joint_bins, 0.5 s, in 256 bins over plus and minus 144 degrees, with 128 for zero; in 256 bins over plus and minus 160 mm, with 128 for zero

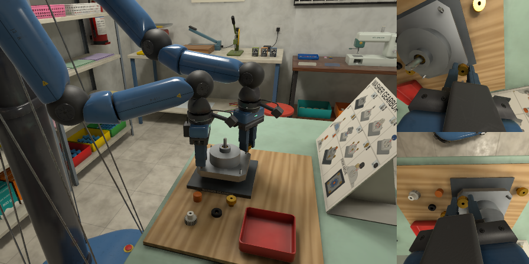R joints -20 12 89 0 -100 -161, 483 -70 939, 0 0 -100, -1 100 0, 26. L joints -20 39 45 0 -84 161, 618 25 940, 0 0 -100, 63 78 0, 24. Torso joints 825. Base. Camera 577 -752 1367, -13 89 -44, 99 13 -3

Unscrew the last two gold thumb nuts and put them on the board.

128 128 130 128 126 131 0 128 127 131 128 125 125 1 128 128 128 128
